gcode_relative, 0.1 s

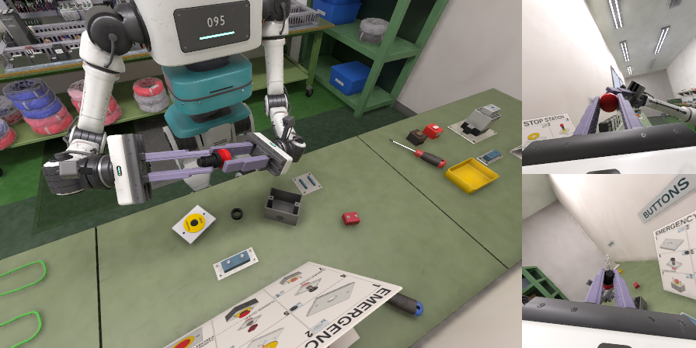R 463 -184 305, 42 91 5, 63 -25 -73, 21. L 457 -148 289, 14 -89 43, -99 -15 0, 41. Base. Camera 782 -267 638, -54 36 -76, 53 85 3

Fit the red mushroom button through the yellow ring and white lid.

T1 G91 G1 X0.0 Y0.0 Z0.0 A0.0 B0.0 C0.0 S42.8
T2 G91 G1 X0.0 Y0.0 Z0.0 A0.0 B0.0 C0.0 S30.1
